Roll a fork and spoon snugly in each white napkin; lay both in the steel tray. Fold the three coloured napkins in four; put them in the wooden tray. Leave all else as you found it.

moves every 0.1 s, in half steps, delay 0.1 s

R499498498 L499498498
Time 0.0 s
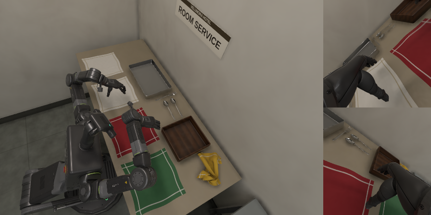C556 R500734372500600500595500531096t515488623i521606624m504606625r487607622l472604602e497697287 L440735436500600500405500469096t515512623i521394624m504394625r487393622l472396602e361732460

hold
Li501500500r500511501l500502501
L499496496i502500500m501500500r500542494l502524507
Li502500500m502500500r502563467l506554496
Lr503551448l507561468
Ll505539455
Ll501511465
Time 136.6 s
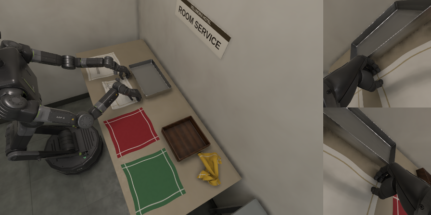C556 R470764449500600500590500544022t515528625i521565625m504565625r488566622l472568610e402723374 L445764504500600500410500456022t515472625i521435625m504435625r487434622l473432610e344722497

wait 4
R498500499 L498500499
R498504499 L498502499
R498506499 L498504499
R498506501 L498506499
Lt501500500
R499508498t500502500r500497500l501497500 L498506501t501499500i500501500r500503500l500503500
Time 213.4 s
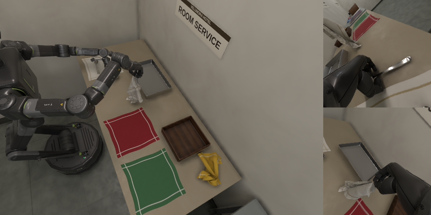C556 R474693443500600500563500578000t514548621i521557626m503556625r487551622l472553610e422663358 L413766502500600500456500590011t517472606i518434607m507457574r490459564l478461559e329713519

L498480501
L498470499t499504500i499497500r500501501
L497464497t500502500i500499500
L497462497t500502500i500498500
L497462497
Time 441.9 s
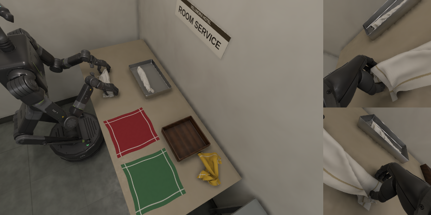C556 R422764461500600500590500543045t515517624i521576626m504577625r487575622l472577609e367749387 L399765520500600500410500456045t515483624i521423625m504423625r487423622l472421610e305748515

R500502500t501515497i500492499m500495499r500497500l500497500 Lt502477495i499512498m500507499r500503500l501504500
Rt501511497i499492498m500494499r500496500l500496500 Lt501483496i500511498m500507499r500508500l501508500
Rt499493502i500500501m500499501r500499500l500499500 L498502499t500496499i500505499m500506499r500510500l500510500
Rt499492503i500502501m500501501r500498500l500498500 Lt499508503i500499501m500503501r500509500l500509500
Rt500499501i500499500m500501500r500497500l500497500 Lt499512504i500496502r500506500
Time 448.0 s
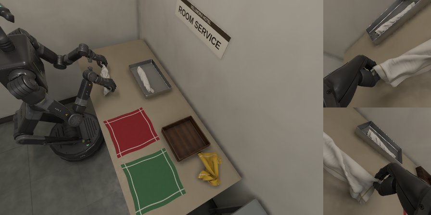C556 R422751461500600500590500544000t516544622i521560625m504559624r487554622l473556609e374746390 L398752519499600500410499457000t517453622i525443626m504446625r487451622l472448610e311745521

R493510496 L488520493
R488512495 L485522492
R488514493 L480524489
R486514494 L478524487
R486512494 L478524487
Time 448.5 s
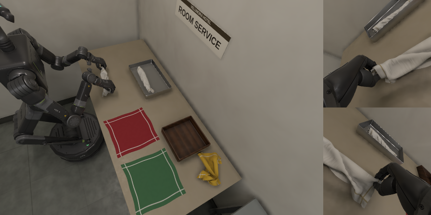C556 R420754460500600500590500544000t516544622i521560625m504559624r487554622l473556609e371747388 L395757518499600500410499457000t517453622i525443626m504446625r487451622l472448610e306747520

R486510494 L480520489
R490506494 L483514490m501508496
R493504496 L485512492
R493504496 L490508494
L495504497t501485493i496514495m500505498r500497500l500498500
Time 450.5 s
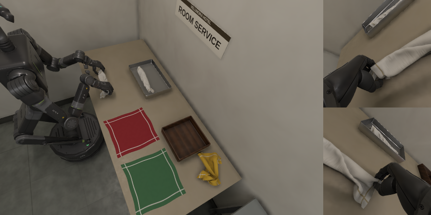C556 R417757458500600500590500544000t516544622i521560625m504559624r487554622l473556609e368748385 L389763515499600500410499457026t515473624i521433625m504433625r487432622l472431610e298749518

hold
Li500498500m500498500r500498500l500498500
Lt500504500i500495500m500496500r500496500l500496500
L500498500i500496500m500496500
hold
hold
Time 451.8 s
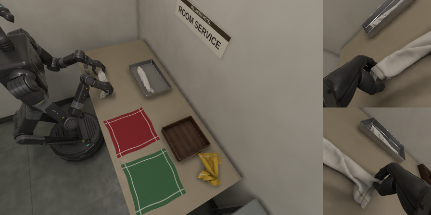C556 R417757458500600500590500544000t516544622i521560625m504559624r487554622l473556609e368748385 L389762515499600500410499457045t515484624i521423625m504423625r487423622l472420610e299748518

hold
L502498499499500498500t500504500i500495500m500496500r500495500l500496500
L506498498499498498500t500503500i500497500m500498500r500497500l500498500
L508500498t500507500i500492500m500493500r500492500l501493500
L507500496t500502500i500498500m500498500r500498500l501498500
L509502493t500506500i500494500m500493500r500494500l500494499
L508504492t500506500i500495500m500494500r500495500l500497499
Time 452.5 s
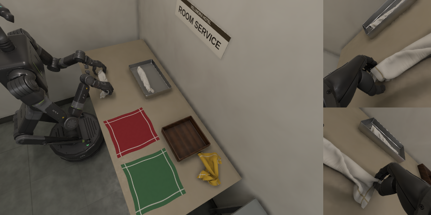C556 R417757458500600500590500544000t516544622i521560625m504559624r487554622l473556609e368748385 L391762514500600500410500456057t515489624i521417625m504417625r487416622l473414610e300749517

L508504490m500495500l500498500
L505504488l500499500
L504506491l500499500
L503506495
Ll500499500
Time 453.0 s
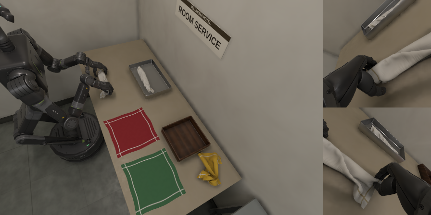C556 R417757458500600500590500544000t516544622i521560625m504559624r487554622l473556609e368748385 L392764512500600500410500456068t515495624i521412626m504412625r487411622l472410609e301749516

hold
Lt500497500i500502500m500503500r500502500l500502500
Lt500495500m500501500r500503500
Lt500488500i499506500m500503500l500501500
Lt500498500i500501500m500501500
Lt500492500i500505500m500504500r500503500l499500499
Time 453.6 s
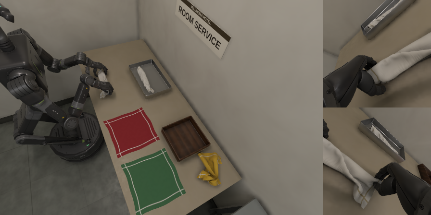C556 R417757458500600500590500544000t516544622i521560625m504559624r487554622l473556609e368748385 L392764511500600500410500456060t515489624i521415626m504414625r487414622l473415610e301749516

Lt500502500i500502500m500502500r500502500l499496499
Lt500496500r500506500l499500498
Lt501487498i500507499m500504499l499501498
Lt500499500i500503500m500505500l500499499
Lt500494500i500505500m500504500l500501500
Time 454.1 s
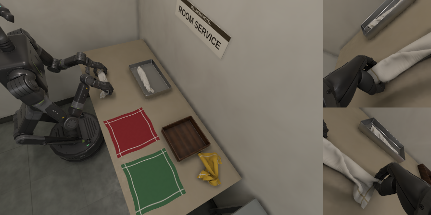C556 R417757458500600500590500544000t516544622i521560625m504559624r487554622l473556609e368748385 L392764511500600500410500456049t515482624i521420625m504417625r487419622l473417610e301749516

Lt499504500i500502500r500503500l500503500
Lt500501500i500501500r500505500l500506500
Lt500496500i500503500m500502500r500507500l500508500
Lt500499500i500502500r500502500l500501500
Lt500499500i500503500m500505500r500501499l500502500
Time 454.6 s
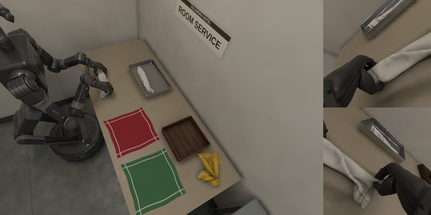C556 R417757458500600500590500544000t516544622i521560625m504559624r487554622l473556609e368748385 L392764511500600500410500456042t515480624i521424625m504421625r487425622l472422609e301749516

Lt500498500m500501500r500502499l500503500
Lt501487497i500507499m500503499r500504500
Lt502477495i500511498m500505499l500504500
Lt502478494i500512498m500506499r500503500l500503500
Lt501485496i500509498m500506499r500504500l500504500
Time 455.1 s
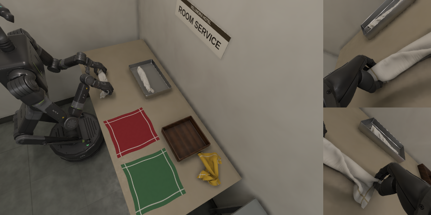C556 R417757458500600500590500544000t516544622i521560625m504559624r487554622l473556609e368748385 L392764511500600500410500456023t516467622i521432624m504426624r487429622l472427610e301749516

Li500507499m500506499r500505500l500505500
Lt500499500i500504499r500505500l500505500
Lt500497500i500505499m500504500r500505500l500505500
Lt500495499i499506499m500504500
Lt501491497i499508498m500504500r500503500l500503500
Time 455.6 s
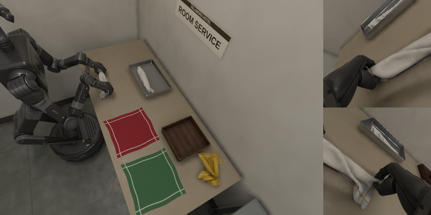C556 R417757458500600500590500544000t516544622i521560625m504559624r487554622l473556609e368748385 L392764511500600500410500456002t517455619i521441623m504435623r487436622l472434610e301749516

Lt501486494i499511496m500505499r500503500l500503500
Lt502485493i500513496m500505499r500503500l500503500
Lt502484492i500514495m500505499r500503500l501503500
Lt502484492i500515495r500503500l501503500
Lt502484492i499516494m501503499r500503500
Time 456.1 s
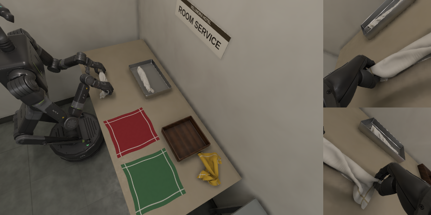C556 R417757458500600500590500544000t516544622i521560625m504559624r487554622l473556609e368748385 L392764511500600500410500456000t517452619i521440625m504441623r487441622l472439610e301749516

Lt502483492i499517494m501503499l500502500
Ll500502500
Li498518493m500504499r500501500
Lt502483491i498519493r500502500l500502500
Lm500505499
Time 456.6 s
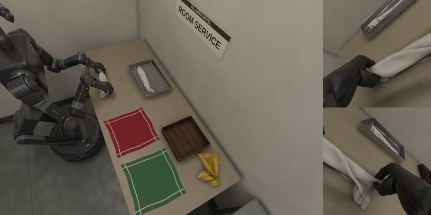C556 R417757458500600500590500544000t516544622i521560625m504559624r487554622l473556609e368748385 L392764511500600500410500456000t517451620i522439625m505442623r487444622l473442610e301749516

hold
Lt502482490m500505498r500501500l500501500
R500496500 L500498500i498520493
R502488501 L500488500
R505478503 L502476499t502481490i498520492r500501500
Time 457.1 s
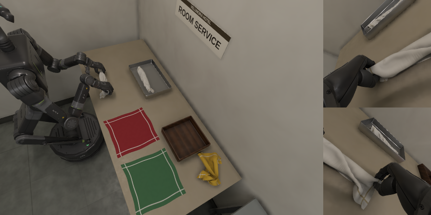C556 R417757458500600500590500544000t516544622i521560625m504559624r487554622l473556609e368748385 L392764511500600500410500456000t517451620i522440626m504443624r487446622l472444610e301749516

R510468506 L507464502m500505498l500501500
R515460508 L510454506
R527454513 L517446510501500498500
R533454516501500498500 L526444512m501505498
R541458520503500495500 L535446515501500496500i498520492
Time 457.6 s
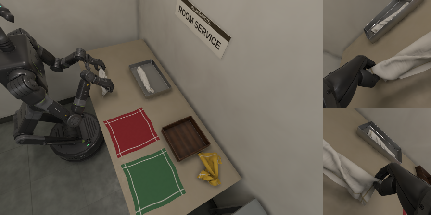C556 R420749460500600500590500544000t516544622i521560625m504559624r487554622l473556609e374746390 L395754512501600500410501456000t516452620i522440626m504444624r487447622l472445610e307748517

R546462523502500493500e548472516 L540450518503500495500e546474533
R548468522502500493500e555466504 L543456521504500493500t503480490e542466547
R550472522504500493500e545470506 L546460525504500493500r500501500
R550476524505500495500 L548466524502500493500
R551476526504500493500 L550470524502500493500i499521491m500506497l500501500
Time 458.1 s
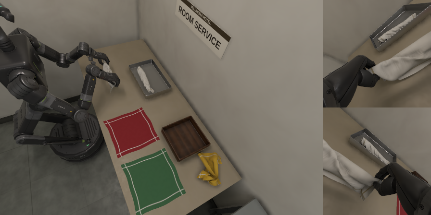C556 R432740466505600502590495544000t516544622i521560625m504559624r487554622l473556609e385739394 L406742518505600503410506456000t516451620i521440626m504443624r487447622l472445610e319741524

R551480526504500493500 L552474525502500493500t503480489
R551482526504500493500 L552476525502500493500i499522491
R552484525502500493500 L552478525504500493500e531474516
R552486525502500493500e532472510 L553482527504500493500e527466532
R552488525504500493500e535466501 L554484529504500493500e524466527
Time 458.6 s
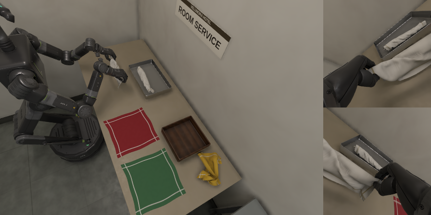C556 R447735473510599505589489544000t516544622i521560625m504559624r487554622l473556609e392734401 L420736524511599505411512456000t515451620i520440626m503443624r487448622l472446610e329735526

R552490525504500493500e530470504 L555486526504500493500e526472512
R552490525504500493500 L554488524502500493500
R552492525504500493500 L555492526502500493500
R553492527504500493500e526468512 L555492526504502491500e525468514
R551496526504500493500e529466507 L553492527504500491500e522464521
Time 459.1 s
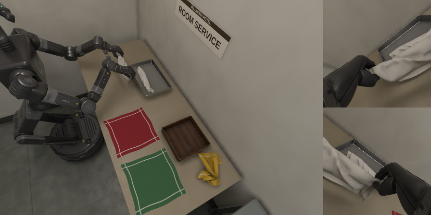C556 R462733480516598508588482543000t516545621i521560625m504559624r487554622l473556609e399726404 L435734532516598508412518457000t515451620i520440626m503443624r487448622l472446610e337727529

R545496521504500493500e520472511 L547494527504500493500
R538498519503500495500 L541496520502500493500
R528496513503500495500 L528496513
R519496509 L519496509501500498500
R509496504 L510496506501500498500
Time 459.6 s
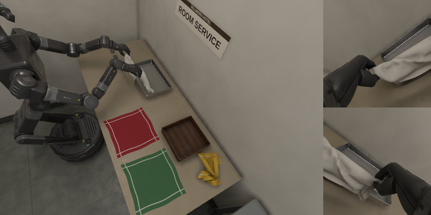C556 R474733486521597510587477543000t516545621i521560625m504559624r487554622l473556609e404719407 L448733538521597510412523458000t515451621i520440626m503443624r487448622l472446610e343720531

hold
L498498499
hold
R498498499
hold
R498498499
R497498497 L498496499
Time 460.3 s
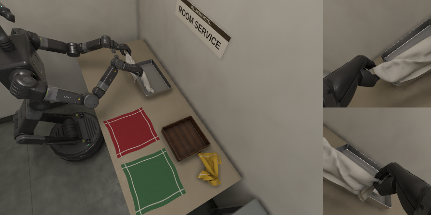C556 R475733487521597511587476543000t516545621i521560625m504559624r487554622l473556609e404719408 L449733539522597511413524458000t515451621i520440626m503443624r487448622l472446610e343719531

hold
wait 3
L498498499
B501500500
B502499500
B503498500
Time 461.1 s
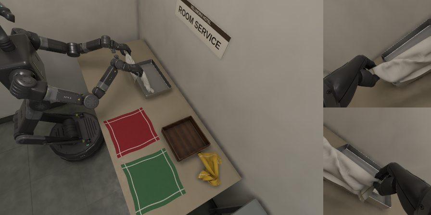C556 R475733486521597511587476543000t516545621i521560625m504559624r487554622l473556609e404719408 L449733539522597511413524458000t515451621i520440626m503443624r487448622l472446610e343719531

B505497500
B506497500
B507496500
B507496500
B508496500
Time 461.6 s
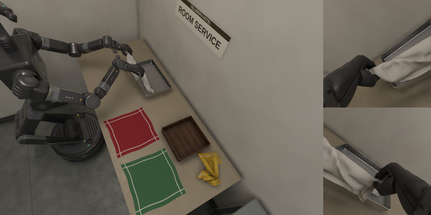C556 R478733486521597511587476543000t516545621i521560625m504559624r487554622l473556609e407719407 L452733539522597511413524458000t515451621i520440626m503443624r487448622l472446610e346719531

B508496499
B509495499
B509495500
B510495500
B509495500
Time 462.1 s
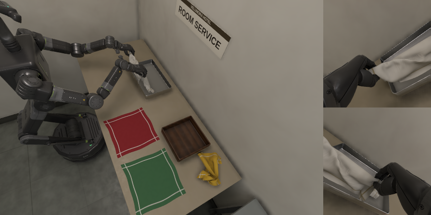C556 R483733486521597511587476543000t516545621i521560625m504559624r487554622l473556609e412719407 L458733538522597511413525458000t515451621i520440626m503443624r487448622l472446610e352719531

B509495500
B508495500
B508495500
B508496500
B507497500
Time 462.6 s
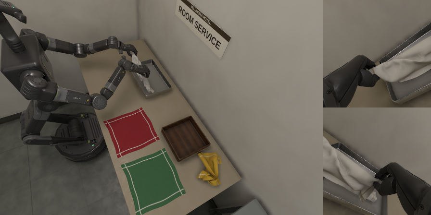C556 R489733486521597511587476543000t516545621i521560625m504559624r487554622l473556609e417719407 L463733538522597511413524458000t515451621i520440626m503443624r487448622l472446610e357719530

R498498501 B505497500
B504498500
B503498500
B502499499
hold
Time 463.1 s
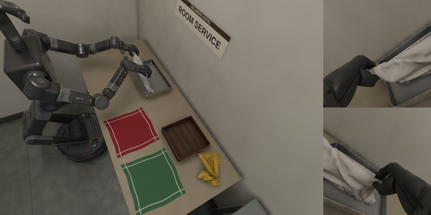C556 R492733486521597511587476543000t516545621i521560625m504559624r487554622l473556609e420719407 L466733538522597511413525458000t515451621i520440626m503443624r487448622l472446610e360719530

B501500500
B502499501
B503498500
B504498500
B505497500
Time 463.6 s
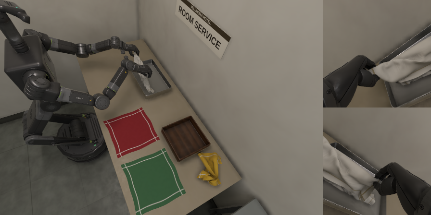C556 R493733486521597511587476543000t516545621i521560625m504559624r487554622l473556609e421719407 L467733538522597510413525458000t515451621i520440626m503443624r487448622l472446610e361719530

B506496500
B507496499
B508496500
B509496500
B509495500
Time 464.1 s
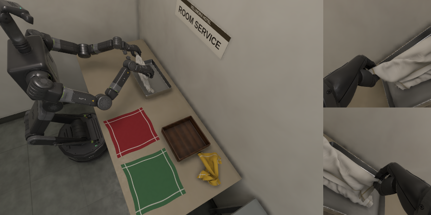C556 R497733485521597511587476542000t516545621i521560625m504559624r487554622l473556609e425719406 L471733537522597511413525458000t515451621i520440626m503443624r487448622l472446610e365719530

B509495499
L498496499 B509495500
B509495500
B509495500
B509495500
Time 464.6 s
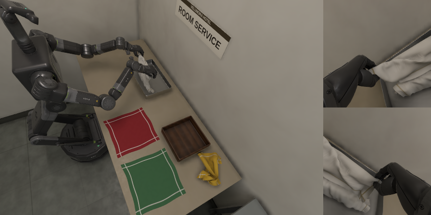C556 R502733485521597511587476542000t516545621i521560625m504559624r487554622l473556609e431719406 L477733537522597511413524458000t515451621i520440626m503443624r487448622l472446610e371719530

B508496500
B507496500
B507497500
B506497500
B504498500
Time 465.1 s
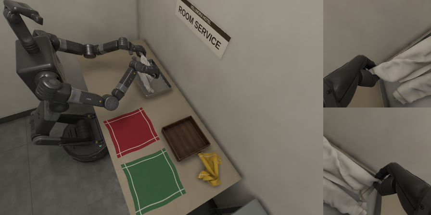C556 R507733485521597511587476542000t516545621i521560625m504559624r487554622l473556609e436719406 L482733537522597511413524458000t515451621i520440626m503443624r487448622l472446610e376719530

B503498500
hold
hold
B501500500
B502499499
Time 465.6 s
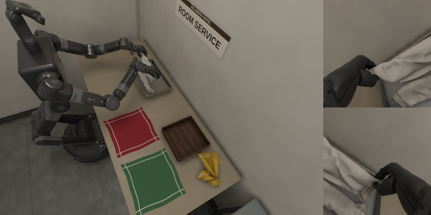C556 R509733484521597511587476542000t516545621i521560625m504559624r487554622l473556609e437719406 L483733537522597511413524458000t515451621i520440626m503443624r487448622l472446610e377719530

B504498499
B505497500
B507496500
B508496500
B508496500
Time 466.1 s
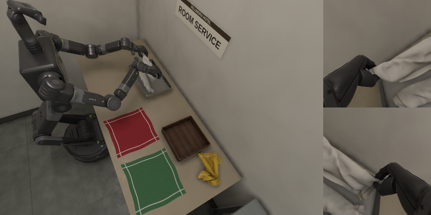C556 R511733484521597511587476542000t516545621i521560625m504559624r487554622l473556609e440719406 L486733537522597510413524458000t515451621i520440626m503443624r487448622l472446610e380719529

B508495500
B509495500
B509495500
B509495500
B508495500
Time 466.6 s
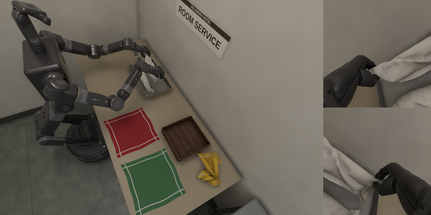C556 R516733484521597511587476542000t516545621i521560625m504559624r487554622l473556609e445719405 L491733536522597510413525458000t515451621i520440626m503443624r487448622l472446610e385719529

B508496500
B507497500
B506497499
B504497499
B503498500
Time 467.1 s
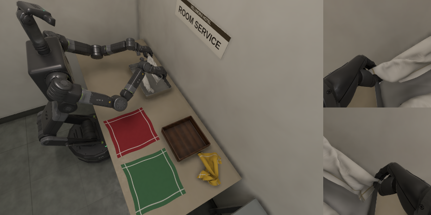C556 R521733484521597511587476542000t516545621i521560625m504559624r487554622l473556609e449719405 L496733536522597510412524458000t515451621i520440626m503443624r487448622l472446610e390719529

hold
hold
hold
hold
hold
